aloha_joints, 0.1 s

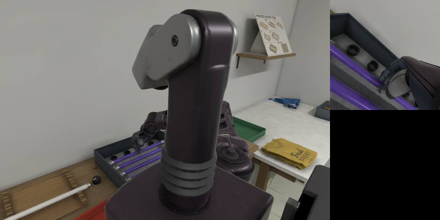R joints 93 61 -114 83 66 -40 46, 579 -360 48, 0 -1 -100, 99 -14 0, 7, tips 12 28 104, 20 47 105, 6 48 105, -8 34 53, -18 33 48. Torso joints 656. Base. Camera -77 179 591, 63 -68 -38, -72 -69 4
[1.627, 1.067, -1.983, 1.457, 1.156, -0.690, 0.801, 0.08, 0.012, 0.028, 0.104, 0.020, 0.047, 0.105, 0.006, 0.048, 0.105, -0.008, 0.034, 0.053, -0.018, 0.033, 0.048, 0.656, 0.000, 0.000, 0.000]

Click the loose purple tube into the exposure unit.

[1.644, 1.077, -1.977, 1.475, 1.163, -0.717, 0.794, 0.19, 0.012, 0.023, 0.104, 0.020, 0.053, 0.105, 0.006, 0.054, 0.105, -0.009, 0.035, 0.053, -0.018, 0.033, 0.048, 0.656, 0.000, 0.000, 0.000]
